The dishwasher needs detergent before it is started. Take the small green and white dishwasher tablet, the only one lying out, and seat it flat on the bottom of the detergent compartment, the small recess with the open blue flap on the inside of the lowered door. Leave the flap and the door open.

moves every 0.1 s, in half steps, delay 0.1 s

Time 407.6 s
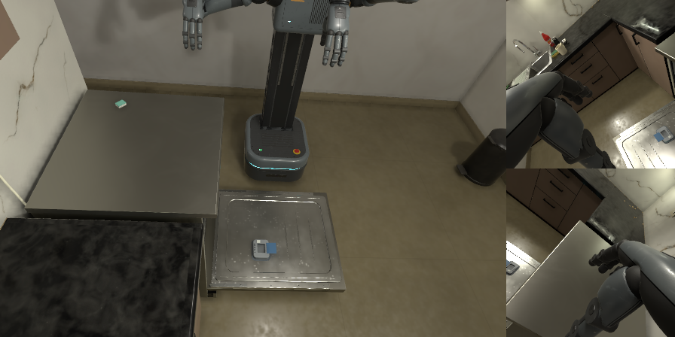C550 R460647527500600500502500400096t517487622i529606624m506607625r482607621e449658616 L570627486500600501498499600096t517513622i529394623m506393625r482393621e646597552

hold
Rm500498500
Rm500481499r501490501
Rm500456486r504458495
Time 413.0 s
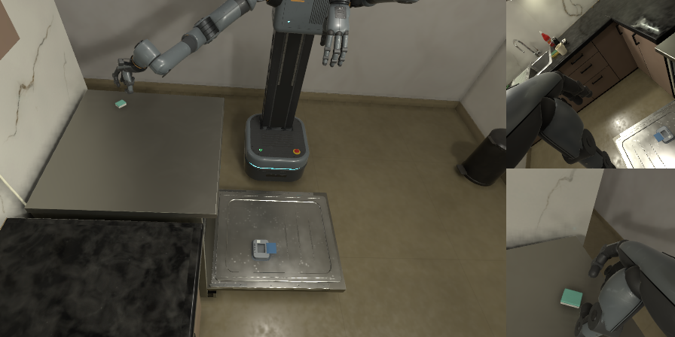C550 R386702512478594474435506575023t517519608i526574609m506544575r487540567e463666580 L570627486500600501498499600096t517513622i529394623m506393625r482393621e646597552

R473546489500502500500
R473548487
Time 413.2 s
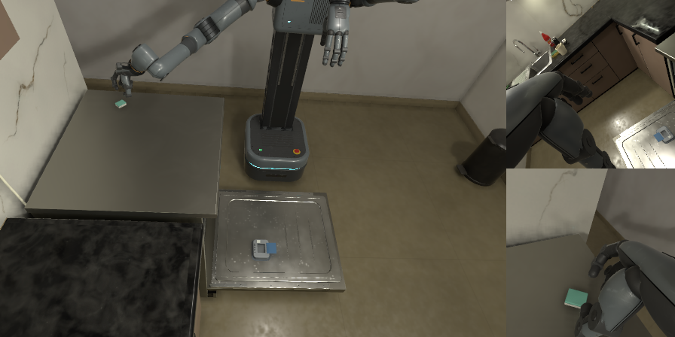C550 R383707511478594474435506576023t517519608i526574609m506544575r487540567e464665577 L569627486500600501498499600096t517513622i529394623m506393625r482393621e646597552

R481540490
R489530494
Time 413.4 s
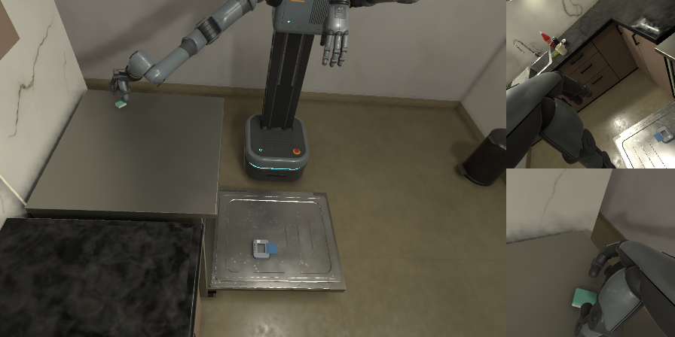C550 R381712510478594474435506576023t517519608i526574609m506544575r487540567e466662572 L569627486500600501498499600096t517513622i529394623m506393625r482393621e646597552

R494526499
R498522500
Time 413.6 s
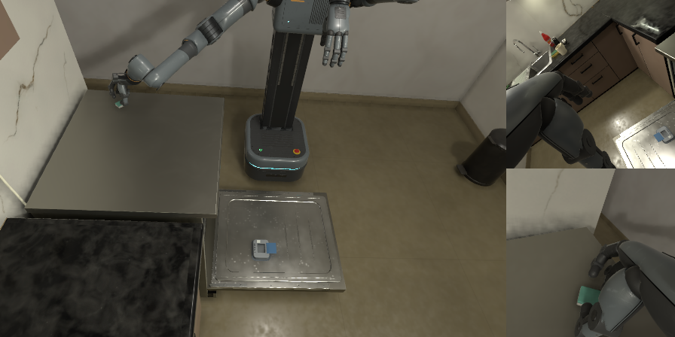C550 R380715510478594474435506576023t517519608i526574609m506544575r487540567e467661570 L570627486500600501498499600096t517513622i529394623m506393625r482393621e646597552

R500512500
R500504500
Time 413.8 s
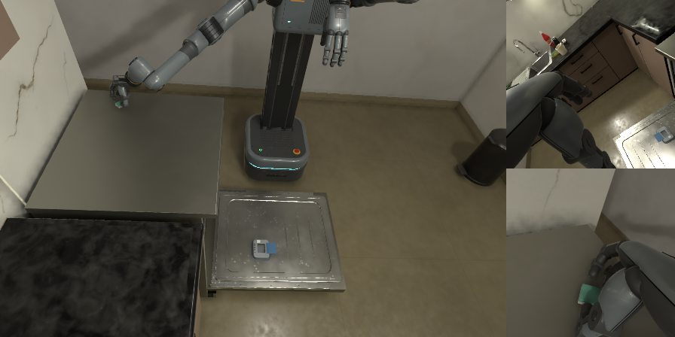C550 R380716510478594474435506576023t517519608i526574609m506544575r487540567e468661570 L570627486500600501498499600096t517513622i529394623m506393625r482393621e646597552

hold
Rt500503500i500497500
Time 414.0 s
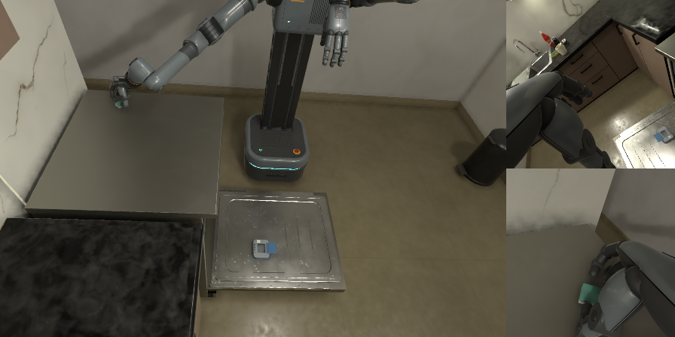C550 R380716510478594474435506576023t517519608i526574609m506544575r487540567e468661570 L570627486500600501498499600096t517513622i529394623m506393625r482393621e646597552

Rt500505500i500495500
Ri500495500
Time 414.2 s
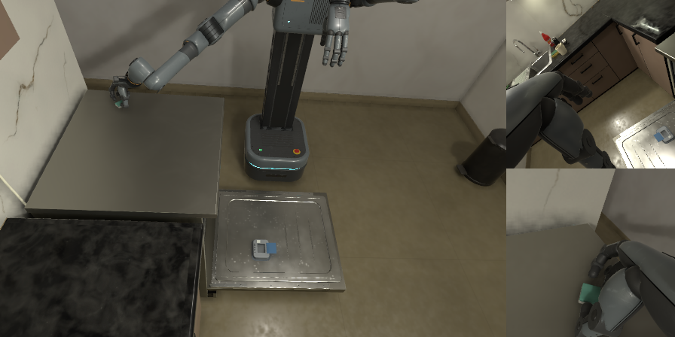C550 R380716510478594474435506576020t517521608i526571609m506544575r487540567e468661570 L570627486500600501498499600096t517513622i529394623m506393625r482393621e646597552

Ri500495500
Ri500495500
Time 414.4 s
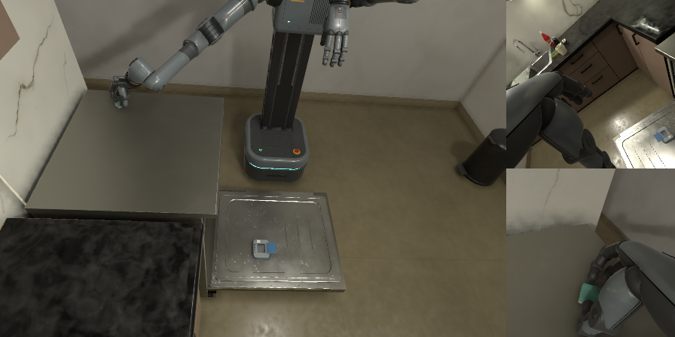C550 R380716510478594474435506576016t517524608i526568609m506544575r487540567e468661570 L570627486500600501498499600096t517513622i529394623m506393625r482393621e646597552

Rt500502500i500495500
Rt500502500i500495500
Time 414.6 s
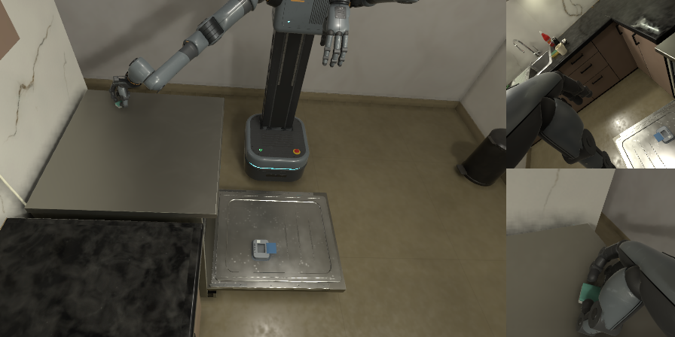C550 R380716510478594474435506576013t518525608i526565609m506544575r487540567e468661570 L570627486500600501498499600096t517513622i529394623m506393625r482393621e646597552

Rt500503500i500495500
Rt500504500i500495500
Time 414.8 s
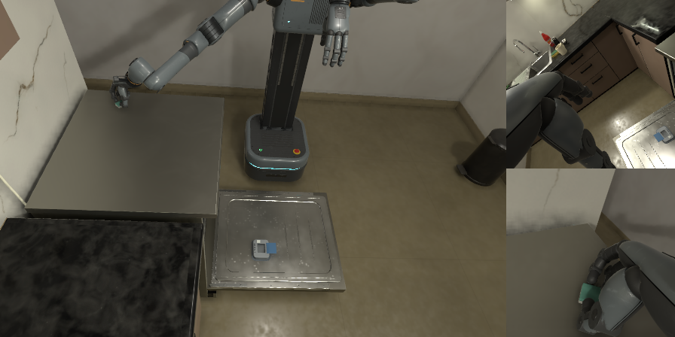C550 R380716510478594474435506576010t517526609i525562610m506544575r487540567e468661570 L570627486500600501498499600096t517513622i529394623m506393625r482393621e646597552

Rt500500499i500499499
Rt500502498i500497498m500500499r500500499
Rt501505497i500495496m500500497r500500497
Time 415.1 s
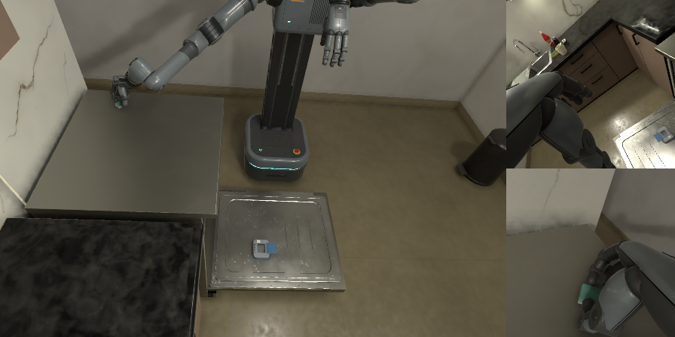C550 R380716510478594474435506576011t517526608i525562609m506544575r487540567e468661570 L570627486500600501498499600096t517513622i529394623m506393625r482393621e646597552

Rt501506498i500494497
Rm500500497r500500497
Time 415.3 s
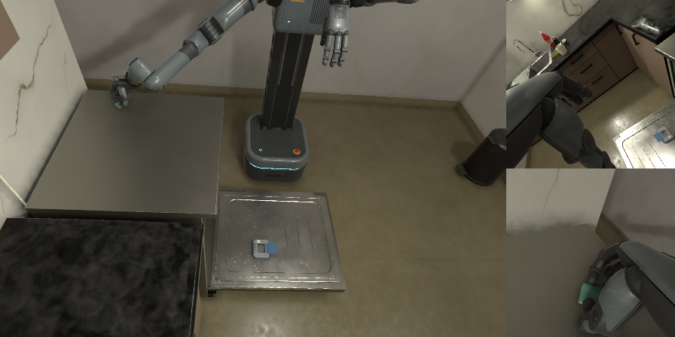C550 R380716510478594474435506576010t518527608i525563609m506544573r487540565e468661570 L569627486500600501498499600096t517513622i529394623m506393625r482393621e646597552

Rt500505498m500500497r500500497
Rm500500497r500500497
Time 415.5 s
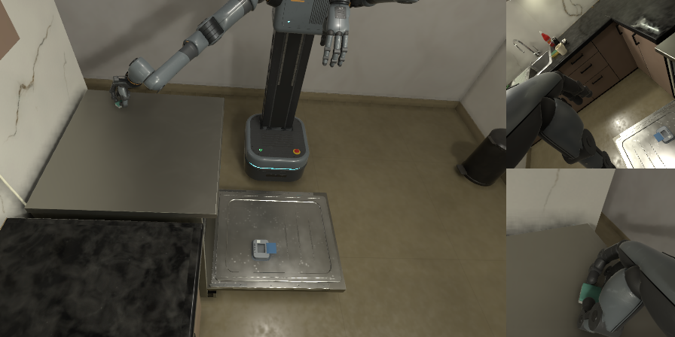C550 R380716510478594474435506576010t518527608i525563609m506544572r487540563e468661570 L570627486500600501498499600096t517513622i529394623m506393625r482393621e646597552

Rm500500497r500500497
R500496500
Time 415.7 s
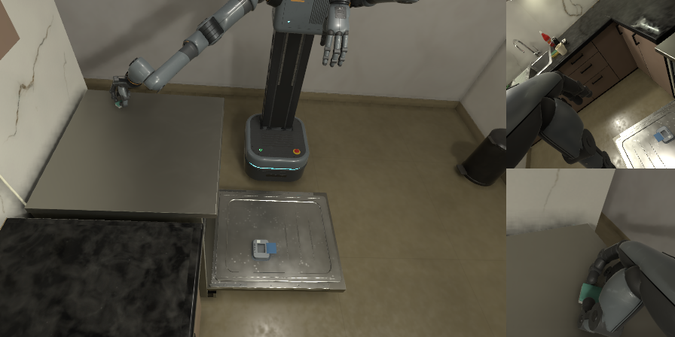C550 R380716510478594474435506576010t517527608i525563609m506544570r487540561e468661570 L570627486500600501498499600096t517513622i529394623m506393625r482393621e646597552

R504474499500498500500m500500497r500501497
R511452496500492500500
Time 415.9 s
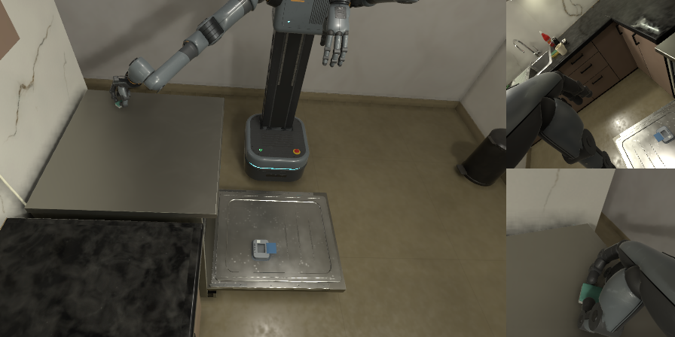C550 R380715510478594474435506576010t517527608i525563609m506544568r487540560e467662571 L570627486500600501498499600096t517513622i529394623m506393625r482393621e646597552

R532448487500482500500m500500497r500501498e476522550
R553458478500472500500
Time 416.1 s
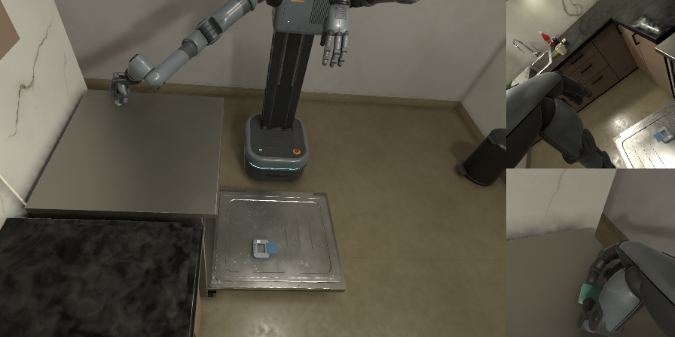C550 R382709509479594473432506573010t517527608i525563609m506544566r487541558e465664576 L569627486500600501498499600096t517513622i529394623m506393625r482393621e646597552

R571478470500466500500m500501498r500501499
R584492461500464500500
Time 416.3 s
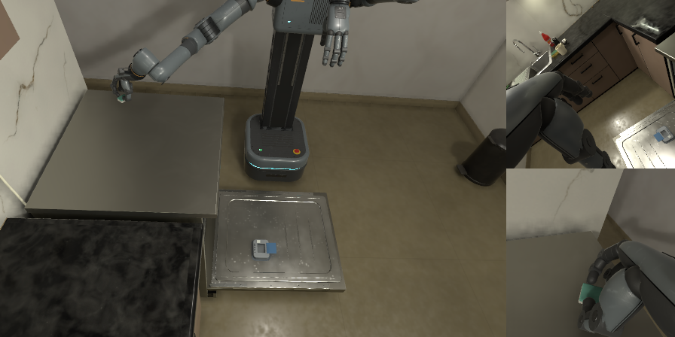C550 R388705506482594470424506565010t517527608i525563609m506544565r487542557e463668582 L569626486500600501498499600096t517513622i529394623m506393625r482393621e646597552

R587500459500464500500
R587502459500464500500
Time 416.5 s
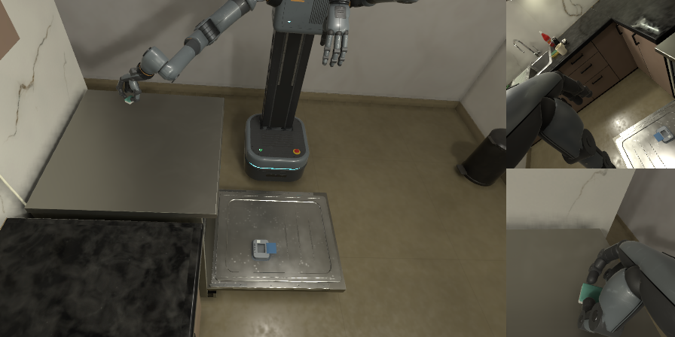C550 R398705501486594468416505554011t517527608i525563609m506545564r487542557e464672585 L569627486500600501498499600096t517513622i529394623m506393625r482393621e646597552

R587502459502464498500
R587500459500462498500
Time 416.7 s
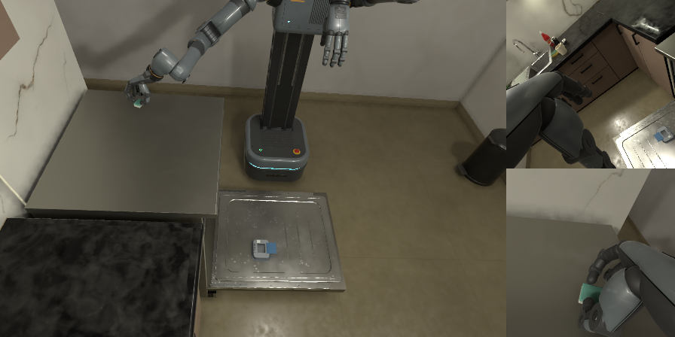C550 R410705496492594467408506539011t517527608i525563609m506545564r487542557e465675586 L570627486500600501498499600096t517513622i529394623m506393625r482393621e646597552

R587502459500462500500e504512511
R585502459500464500500
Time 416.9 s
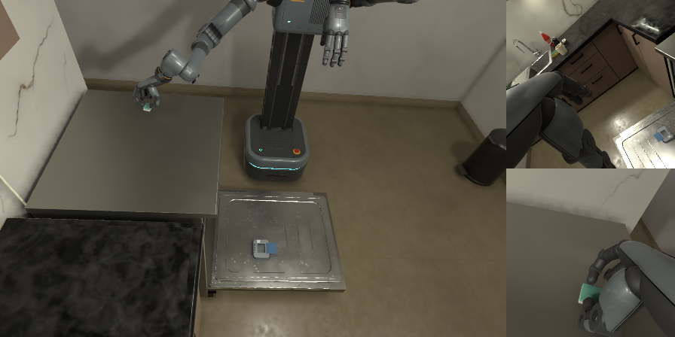C550 R418705492496594466404506528011t517527608i525563609m506545564r486542557e466676588 L570627486500600501498499600096t517513622i529394623m506393625r482393621e646597552

R586500461500464500500
R588500461500464498500
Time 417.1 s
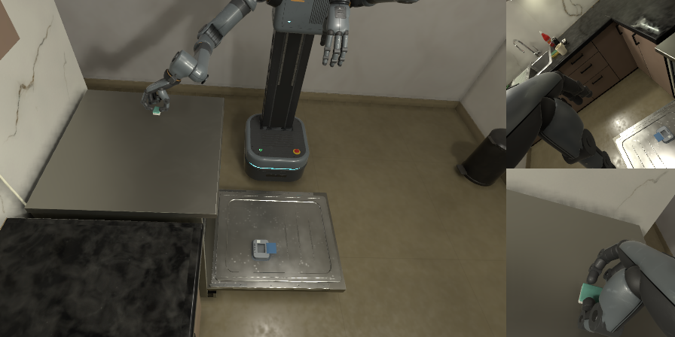C550 R427706488500594466401505515011t517527608i525563609m506545564r487542557e467678588 L570627486500600501498499600096t517513622i529394623m506393625r482393621e646597552

R587500459500464498500
R585500457500464500500
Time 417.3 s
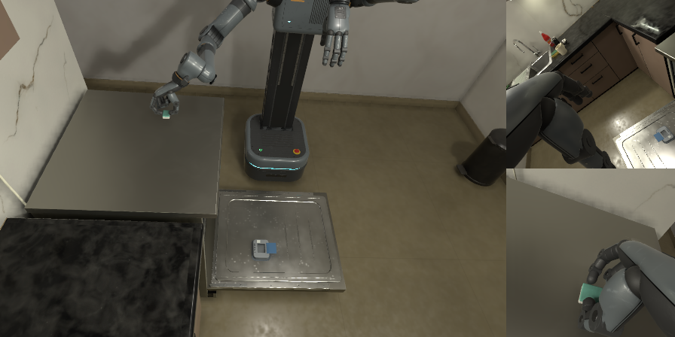C550 R437706483505594466400506501011t517527608i525563609m506545564r486542557e469679587 L570627486500600501498499600096t517513622i529394623m506393625r482393621e646597552

R585502459500464500500e508500488
R587500459500464500500e507498486
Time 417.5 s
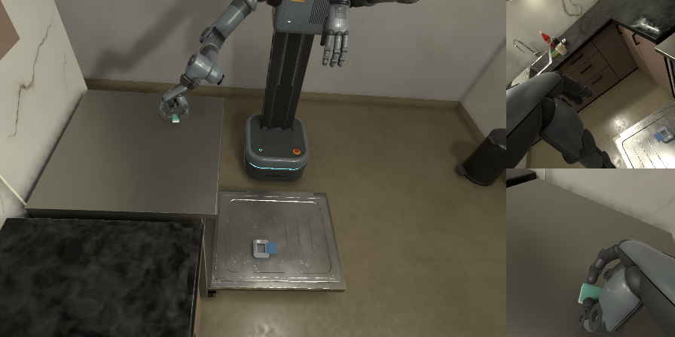C550 R446706478509594468401506487011t517527608i525563609m506545564r486542557e470679586 L570627486500600501498499600096t517513622i529394623m506393625r482393621e646597552

R585498459500464500500e510498481
R587500459500464498500
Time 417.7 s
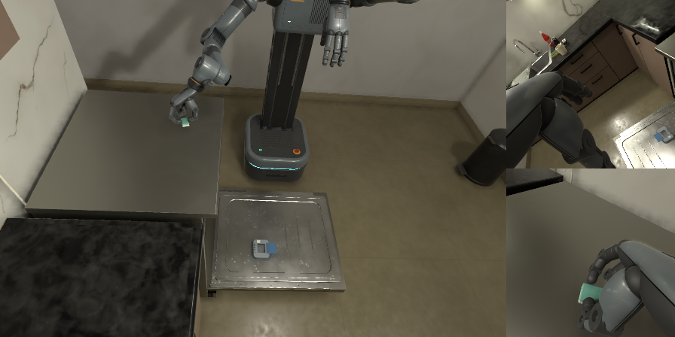C550 R456706474514594469404505474011t517527608i525563609m506545564r487542557e471679583 L570627486500600501498499600096t517513622i529394623m506393625r482393621e646597552

R585500459500464498500
R585500457500464500500
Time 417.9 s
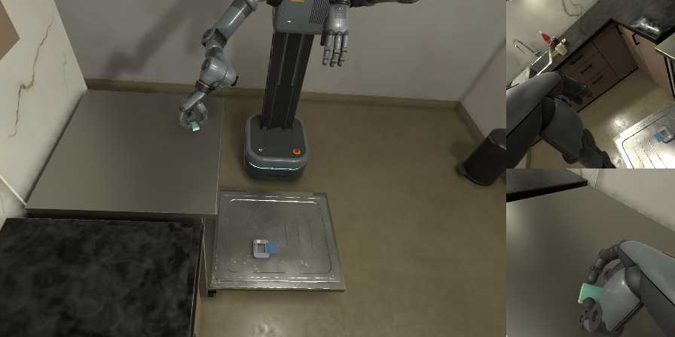C550 R466706469518594472408506461011t517527608i525562609m506545564r487542557e473679581 L570627486500600501498499600096t517513622i529394623m506393625r482393621e646597552

R585500457498464500500
R587500459498464500500
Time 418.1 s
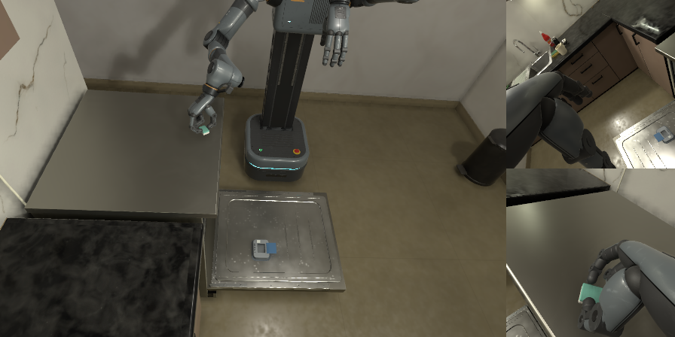C550 R475706465522594474414506449011t517527608i525562609m506545564r486542557e476678577 L570627486500600501498499600096t517513622i529394623m506393625r482393621e646597552

R587500459500464500500
R585498459500464500500e521486463
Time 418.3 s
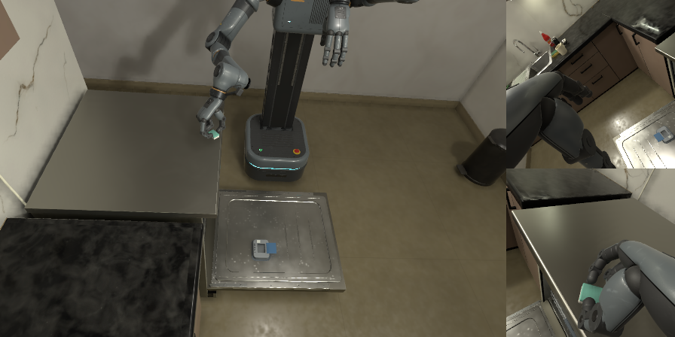C550 R485706460525594477422506437011t517527608i525562609m506545564r487542557e478678573 L570627486500600501498499600096t517513622i529394623m506393625r482393621e646597552

R585498459500464498500
R585500457500464498500
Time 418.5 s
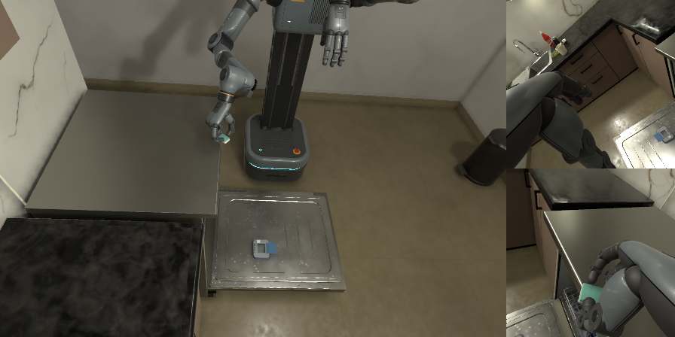C550 R495706456528594481432506427011t517527608i525562609m506545564r487542557e481676569 L570627486500600501498499600096t517513622i529394623m506393625r482393621e646597552

R587500457500464500500
R585500457498464500500
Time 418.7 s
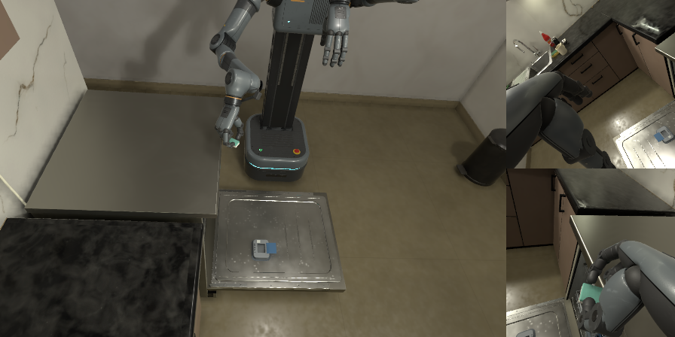C550 R505707451531594486443506418011t517527608i525562609m506545564r487542557e485674564 L569627486500600501498499600096t517513622i529394623m506393625r482393621e646597552

R585504459498464500500
R587506459500464500500
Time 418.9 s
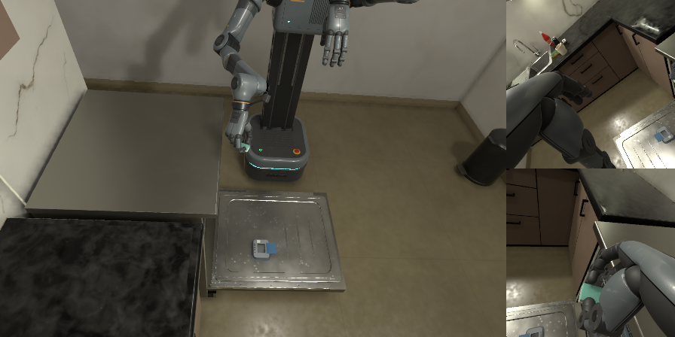C550 R517707445533594491458506410011t517527608i525562609m506545564r487542557e490672560 L570627486500600501498499600096t517513622i529394623m506393625r482393621e646597552

R585508457500466500500
R581510458500468500500
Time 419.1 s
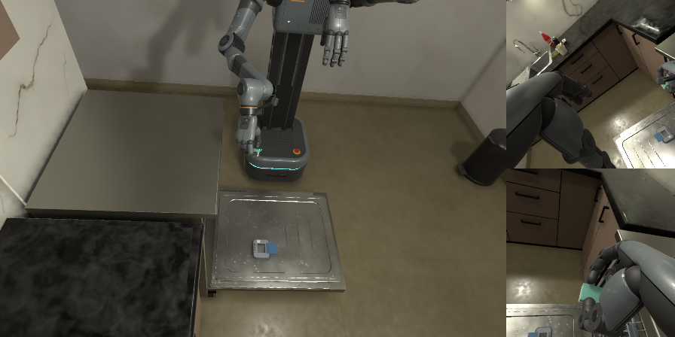C550 R524708442534594495467506406011t517527608i525562609m506545564r487542557e497668554 L570627486500600501498499600096t517513622i529394623m506393625r482393621e646597552

R567510467498472500500
R548508475498480500500
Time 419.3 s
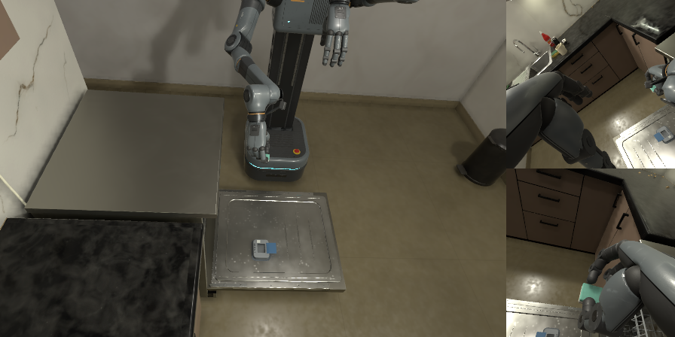C550 R533709438534594499479507402011t517527608i525562609m506545564r487542557e504664550 L570627486500600501498499600096t517513622i529394623m506393625r482393621e646597552

R524506489500490500500
hold
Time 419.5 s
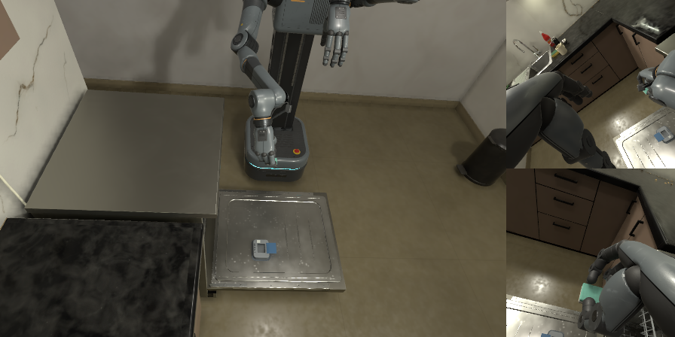C550 R537710436534594501486506401011t517527608i525562609m506545564r487542557e508661548 L570627486500600501498499600096t517513622i529394623m506393625r482393621e646597552

R498500500
hold
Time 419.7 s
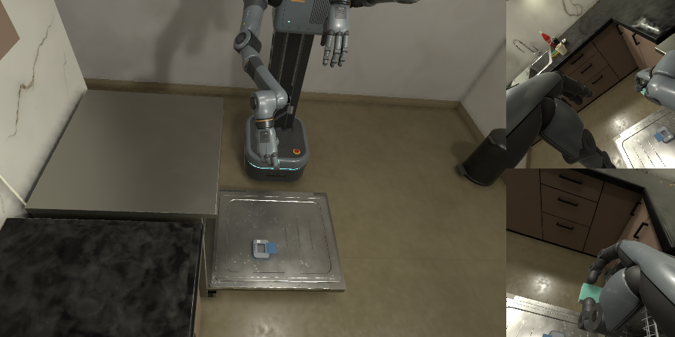C550 R538710436534594501486506401011t517527608i525562609m506545564r487542557e508661548 L570627486500600501498499600096t517513622i529394623m506393625r482393621e646597552

hold
R500500500
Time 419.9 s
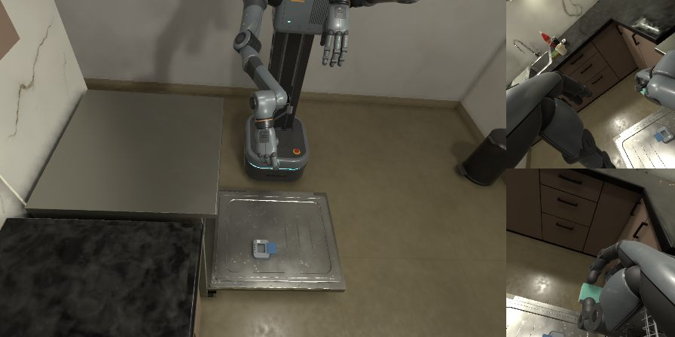C550 R537710435534594501486506401011t517527608i525562609m506545564r486542557e508661548 L569627486500600501498499600096t517513622i529394623m506393625r482393621e646597552

R500504500 L500502502
R500508500e496508501 L500508502e500508500
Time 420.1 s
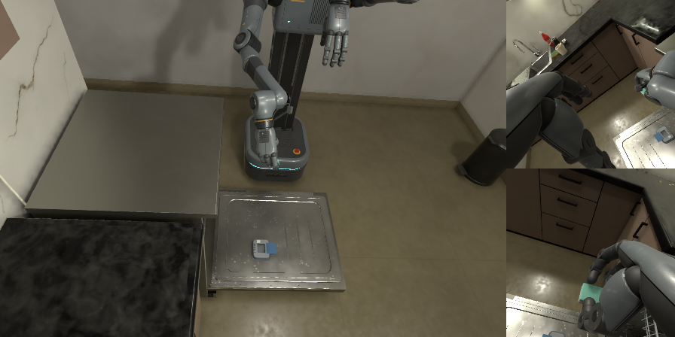C550 R537711435534594501486506401011t517527608i525562609m506545564r486542557e508661548 L570627486500600501498499600096t517513622i529394623m506393625r482393621e646597552

R500514502e494516501 L500516500e500516500
R500522500e496524501 L500522498e500524500
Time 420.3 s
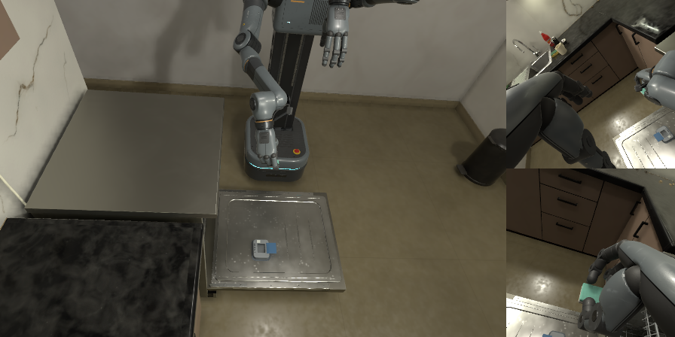C550 R537712436534594501486506401011t517527608i525562609m506545564r487542557e507663548 L570629486500600501498499600096t517513622i529394623m506393625r482393621e646599552

R500528500e498528500 L500528500e500528500
R500534500t502505497m500500499e500536500 L500534500e500534500
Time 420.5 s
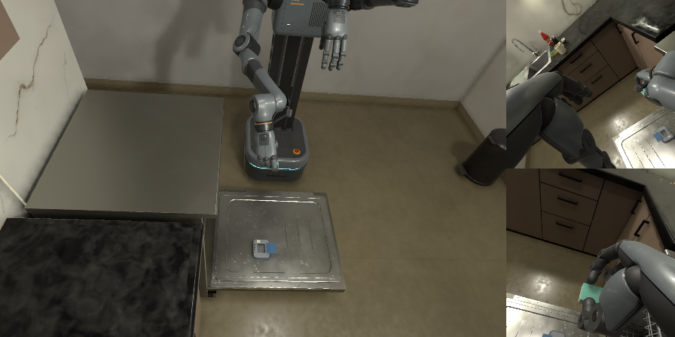C550 R538715436534594501486506401011t517527608i525562609m506545564r487542557e507666548 L569632486500600501498499600096t517513622i529394623m506393625r482393621e646602552

R498538500e500540500 L500540500e500540500
R500546500e500542500 L500544500e502544500
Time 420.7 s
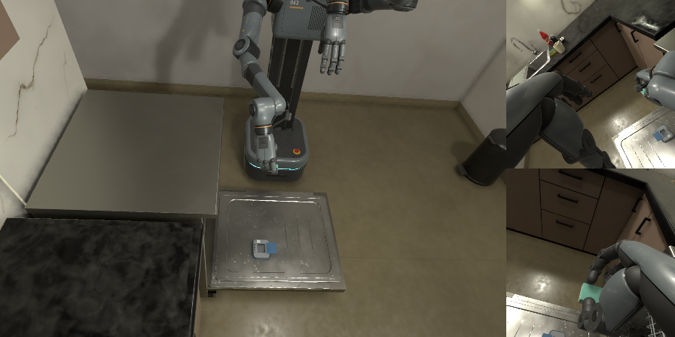C550 R537720436534594501486506401011t518527608i525563609m506545563r487542557e507670548 L570636486500600501498499600096t517513622i529394623m506393625r482393621e646606552

R500550500e502544502 L500550502e502546500
R500550500e502544502 L500550500e502546500
